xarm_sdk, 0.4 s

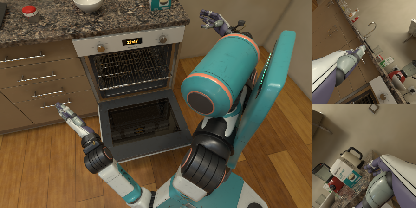R 370 -483 955, 91 41 5, 40 -91 5, 93, tips 15 -10 122, 21 103 119, 4 105 123, -13 105 119, -28 101 98. L 572 178 885, 40 -91 9, -92 -39 4, 26, tips 59 -101 76, 26 -135 98, 5 -148 99, -17 -138 97, -39 -118 84. Camera 162 397 1481, 25 -50 -83, -87 -50 4
right.set_servo_cartesian([370.3, -482.9, 954.6, 45.7, -85.8, 158.2])
right.set_gripper_position(850)
right.move_thumb(14.8, -9.7, 122.0)
right.move_index(21.3, 103.4, 119.1)
right.move_middle(3.9, 105.1, 122.9)
right.move_ring(-12.6, 105.3, 119.5)
right.move_little(-28.4, 101.5, 98.4)
left.set_servo_cartesian([572.1, 177.9, 885.3, 24.2, -84.6, 89.1])
left.set_gripper_position(233)
left.move_thumb(59.4, -101.0, 76.4)
left.move_index(26.3, -135.3, 97.9)
left.move_middle(4.6, -147.8, 98.6)
left.move_ring(-17.1, -138.2, 96.9)
left.move_little(-38.9, -118.0, 83.7)

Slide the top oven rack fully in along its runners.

right.set_servo_cartesian([370.6, -483.0, 954.2, 45.6, -85.8, 158.2])
left.set_servo_cartesian([572.4, 177.8, 884.8, 24.3, -84.7, 89.1])
left.set_gripper_position(0)
left.move_thumb(63.9, -96.1, 79.8)
left.move_index(23.7, -91.5, 110.9)
left.move_middle(4.4, -94.4, 116.0)
left.move_ring(-13.6, -90.0, 111.5)
left.move_little(-33.7, -82.1, 96.6)
